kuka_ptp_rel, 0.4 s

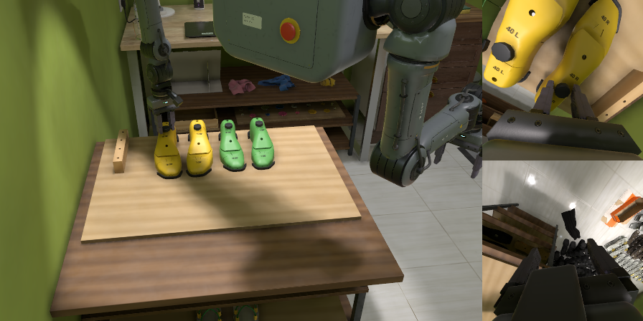R joints -1 0 5 100 0 -99 -4, 424 -277 161, 0 0 -100, 0 -100 0, 94. L joints -3 94 -82 99 -5 -5 168, 69 583 105, 0 0 -100, -97 23 0, 35. Torso joints 640. Base. Camera -768 -568 892, 61 57 -55, 68 -73 -1

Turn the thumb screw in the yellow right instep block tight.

L: PTP_REL {A1 -0.01, A2 -0.01, A3 0.00, A4 -0.01, A5 -0.02, A6 0.00, A7 0.22}
L: GRIP(0.3)
